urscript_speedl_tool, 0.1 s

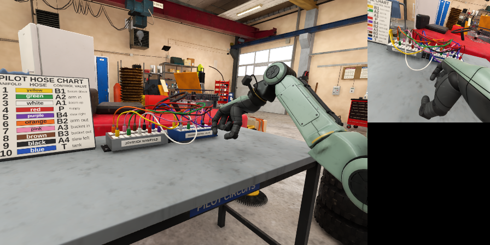R 135 157 629, -36 92 -15, -39 0 92, 33, tips 21 20 133, 21 92 134, 8 52 89, -13 49 80. Camera 1100, 1 18 98, 100 -4 0

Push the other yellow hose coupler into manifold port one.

halt
